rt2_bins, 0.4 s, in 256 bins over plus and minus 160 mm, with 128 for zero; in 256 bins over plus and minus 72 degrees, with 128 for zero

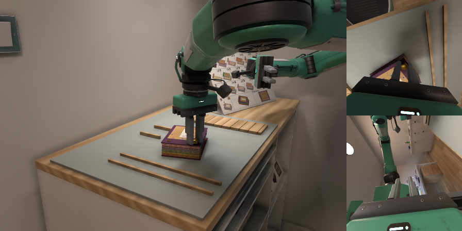R 374 60 205, -58 81 0, 0 0 -100, 22. L 465 364 66, 0 0 -100, 34 94 0, 18. Base. Camera 95 936 335, 59 -76 -29, -79 -61 0

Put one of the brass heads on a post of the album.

0 128 128 128 128 128 128 205 128 128 128 128 128 49 231 128 128 128
